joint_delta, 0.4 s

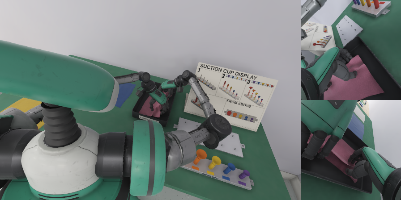R joints 78 67 -59 80 109 -72 -60, 582 -353 21, 8 -2 -100, 41 91 2, 24, tips 15 27 125, 21 66 125, 4 66 125, -13 67 122, -28 69 109. L joints 100 -21 -88 45 113 -63 -52, 451 -297 23, 3 -2 -100, 36 93 -1, 43, tips 15 -18 124, 21 -76 125, 4 -76 125, -12 -77 121, -28 -78 109. Torso joints 162. Base. Camera -121 -163 619, 74 -11 -67, -4 -99 11

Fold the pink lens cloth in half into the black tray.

R495496499494499504494499t500500500i500500500m500499500r500500500l500500500 L492496498492497502493501t500500500i500501500m500500500r500500500l500500500 B500500500
